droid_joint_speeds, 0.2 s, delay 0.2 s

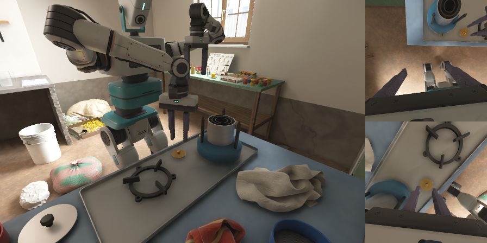R joints 112 30 -120 98 -73 69 -50, 468 -143 91, 0 0 -100, -93 -35 0, 40. L joints 112 37 -80 113 116 -103 81, 350 127 278, 0 0 -100, 0 -100 0, 128. Torso joints 333. Camera 834 -571 422, -57 70 -43, 78 63 0

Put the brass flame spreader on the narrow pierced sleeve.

[-0.04, 0.01, -0.02, 0.02, -0.06, -0.07, 0.02, 0.69, 0.00, 0.00, 0.00, -0.01, 0.00, 0.00, 0.00, 0.00, -0.001]
